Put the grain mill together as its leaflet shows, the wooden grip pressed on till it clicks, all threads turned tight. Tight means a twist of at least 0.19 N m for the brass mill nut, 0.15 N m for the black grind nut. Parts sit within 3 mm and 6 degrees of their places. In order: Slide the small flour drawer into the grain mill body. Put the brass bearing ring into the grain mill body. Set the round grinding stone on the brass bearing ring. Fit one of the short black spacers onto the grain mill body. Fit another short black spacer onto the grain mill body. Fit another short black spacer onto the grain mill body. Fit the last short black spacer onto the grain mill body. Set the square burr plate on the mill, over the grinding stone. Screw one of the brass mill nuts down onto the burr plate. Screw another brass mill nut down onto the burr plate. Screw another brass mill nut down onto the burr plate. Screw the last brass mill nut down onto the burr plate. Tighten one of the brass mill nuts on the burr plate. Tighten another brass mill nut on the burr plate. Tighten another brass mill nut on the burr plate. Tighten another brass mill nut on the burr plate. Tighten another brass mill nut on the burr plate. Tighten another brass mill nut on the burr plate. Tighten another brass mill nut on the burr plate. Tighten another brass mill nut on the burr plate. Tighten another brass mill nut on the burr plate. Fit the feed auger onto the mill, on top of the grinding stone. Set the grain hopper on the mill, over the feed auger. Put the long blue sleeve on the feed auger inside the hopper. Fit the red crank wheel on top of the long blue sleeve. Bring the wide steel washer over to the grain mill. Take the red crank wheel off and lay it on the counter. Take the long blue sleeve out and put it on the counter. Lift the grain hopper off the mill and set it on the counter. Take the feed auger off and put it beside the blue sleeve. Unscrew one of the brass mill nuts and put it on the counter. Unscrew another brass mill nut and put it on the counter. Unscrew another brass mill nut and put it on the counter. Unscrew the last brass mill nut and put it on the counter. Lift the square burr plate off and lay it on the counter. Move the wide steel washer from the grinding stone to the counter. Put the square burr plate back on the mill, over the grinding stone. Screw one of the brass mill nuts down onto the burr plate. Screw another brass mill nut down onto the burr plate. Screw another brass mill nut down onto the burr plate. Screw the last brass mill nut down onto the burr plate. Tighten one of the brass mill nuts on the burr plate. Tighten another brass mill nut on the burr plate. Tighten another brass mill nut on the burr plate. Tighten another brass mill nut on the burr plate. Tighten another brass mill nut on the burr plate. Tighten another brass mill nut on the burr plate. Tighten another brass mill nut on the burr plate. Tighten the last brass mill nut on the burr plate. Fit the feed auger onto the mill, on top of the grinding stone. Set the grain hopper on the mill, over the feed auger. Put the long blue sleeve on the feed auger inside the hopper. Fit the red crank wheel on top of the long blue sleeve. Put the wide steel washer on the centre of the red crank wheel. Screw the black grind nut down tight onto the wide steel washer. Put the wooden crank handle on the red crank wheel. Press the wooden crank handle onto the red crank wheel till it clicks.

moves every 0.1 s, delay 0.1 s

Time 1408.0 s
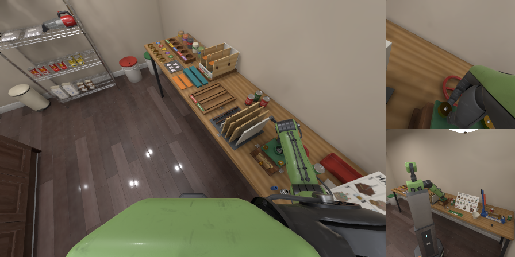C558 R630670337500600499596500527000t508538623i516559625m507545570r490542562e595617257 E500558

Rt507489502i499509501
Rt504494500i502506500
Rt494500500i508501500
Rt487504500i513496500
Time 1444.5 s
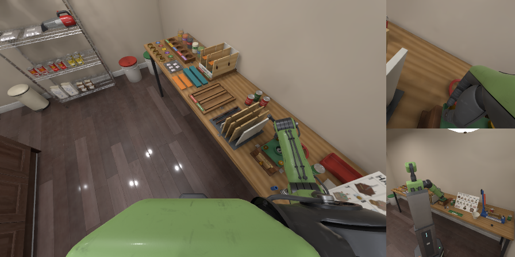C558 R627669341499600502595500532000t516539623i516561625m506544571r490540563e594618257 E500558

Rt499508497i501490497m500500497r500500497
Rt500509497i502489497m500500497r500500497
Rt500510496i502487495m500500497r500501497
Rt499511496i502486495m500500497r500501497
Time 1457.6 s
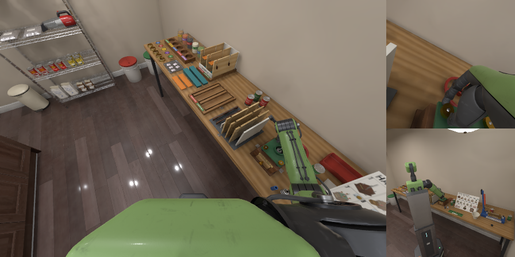C558 R629669338500600500596500528002t504534624i525559626m507544570r490541562e595617257 E500558

Rt498495501i502504500
Rt498496500
Rt498498500i503501500
Rt497501500i503499500
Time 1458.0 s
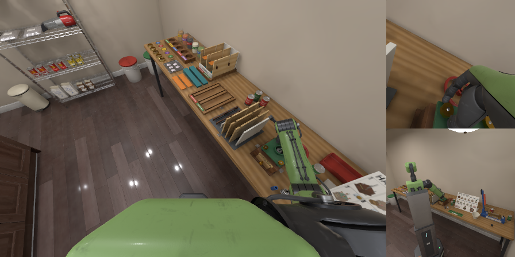C558 R629669338500600500596500528008t502530624i527563626m507544570r490541562e595617257 E500558

Rt497502500i503497500
Rt498503500i502496500
Rt503506500i498493499
Rt509512499i493488496
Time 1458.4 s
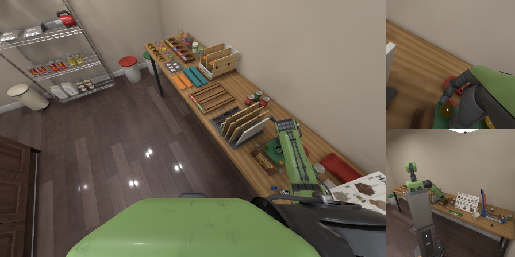C558 R629669338500600500596500528003t500533624i530558626m507544570r490541562e595617257 E500558

Rt514516497i491484494
Rt515510499i493487495
hold
hold
Ri495487495
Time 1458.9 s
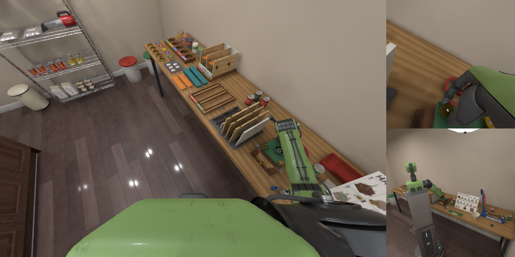C558 R629669338500600500596500528001t504535625i527558626m507544570r490541562e595617257 E500558

hold
Rt514511498
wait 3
Rt510514497i495485494
Rt505507499i498492497
Rt498499500i502501499
Rt497496500i503503500
Rt500494500i499505500
Rt506492500i494506500
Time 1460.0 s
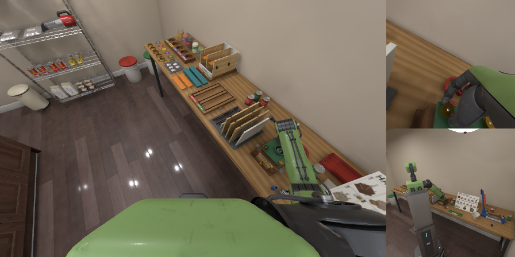C558 R629669338500600500596500528003t502534624i528560625m507544570r490541562e595617257 E500558

Rt511493500i489506500
Rt512495500i489504500
Rt499501500i502499500m500500501
Rt501501500i500501500m500500503r500499503
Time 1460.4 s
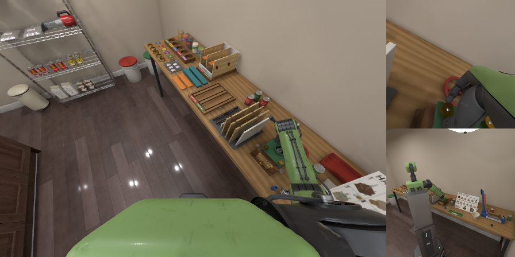C558 R629669338500600500596500528014t511526624i518567626m507544570r490541562e595617257 E500558

Rt503500500i497501500m499500504r500499504
Rt506497500i495503500
Rt503496500i496504500
R500499500
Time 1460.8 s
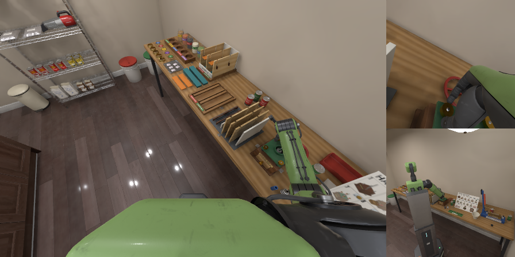C558 R629669338500600500596500528015t514526625i516568626m506544574r490540566e595617257 E500558

R500497500500501500500
R499495500500502500500
R499489500500504500500
R499481500500507500500
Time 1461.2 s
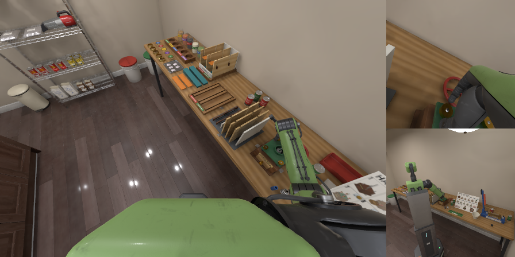C558 R629668338500600500596500527019t515523625i515571626m506544574r490540566e595617257 E500558

R491473501502507500500
R481471501505505500500
R470483499507499501500
R463498498509491502500
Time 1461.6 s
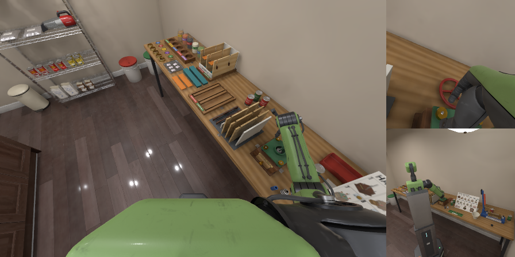C558 R624657339500600505598499518019t515523625i515571626m506544574r490540566e596617256 E500558

R459507496510487502500
R457507494510486503500
R455504492510487504500
R454501490510487505500
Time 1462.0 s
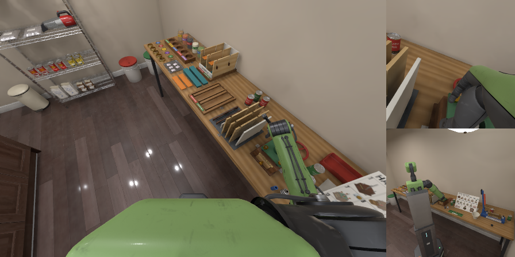C558 R609659337496599517594499533019t515523625i515571626m506544574r490540566e594620247 E500558

R453498488511488506500
R453495486511488506500
R457493485509489506500
R463493486508491506500
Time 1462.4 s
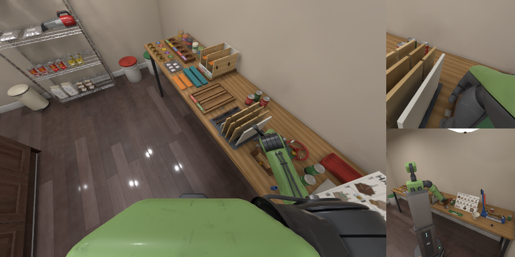C558 R590657333484594530587499550019t515523625i515571626m506544574r490540566e591623233 E500558

R477495491505495504500
R490499497
hold
hold
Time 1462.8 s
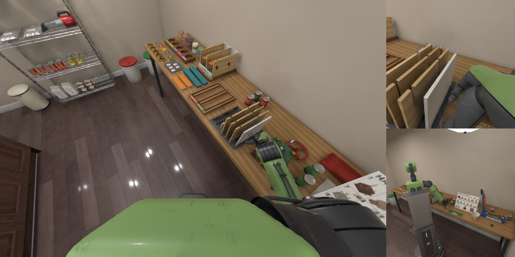C558 R580655329476591535582500557019t515523625i515571626m506544574r490540566e589623226 E500558

hold
hold
B500500497
B500500489
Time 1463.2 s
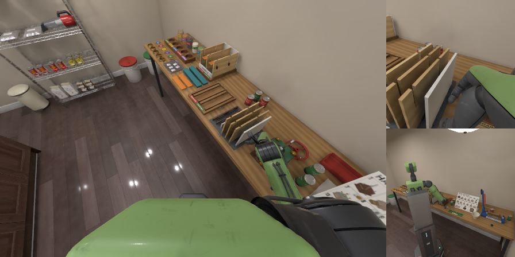C558 R579655329476591535582500557019t515523625i515571626m506544574r490540566e588623226 E500558

R500500500 B500500476
R501500499 B500500461
B500500449
B500500439
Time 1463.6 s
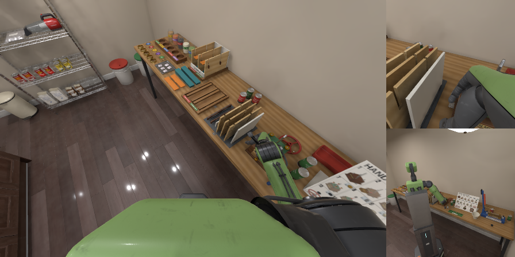C558 R580655329476591535582500557019t515523625i515571626m506544574r490540566e589623227 E500558

R500500499 B500500431
R500500499 B500500425
B500500423
B500500423
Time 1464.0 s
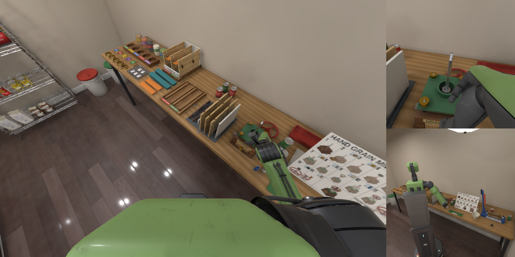C558 R580655328476591535582500557019t515523625i515571626m506544574r490540566e589623228 E500558

B500500425
B500500430
B500500438
B500500448
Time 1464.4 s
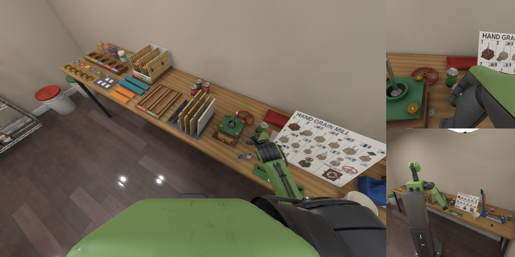C558 R580655328476591535582500557019t515523625i515571626m506544574r490540566e589623228 E500558

B500500460
B500500473
R499500501 B500500487
R499500502
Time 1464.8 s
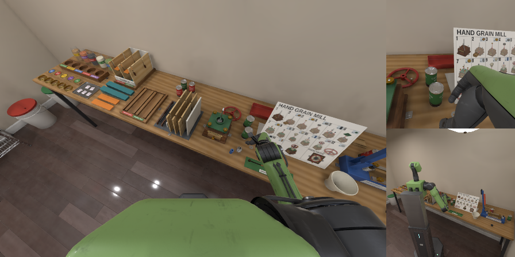C558 R580655329476591535582500557019t515523625i515571626m506544574r490540566e589623226 E500558

hold
R499499501
hold
hold
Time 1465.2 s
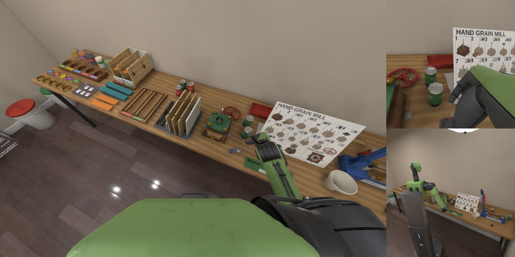C558 R579655329476591535582500557019t515523625i515571626m506544574r490540566e589623226 E500558

hold
R500516500500497500500t500496500i500504500
R501534500500494500500t500493500i500506500
R501545499500493500500
R501546498500493500500
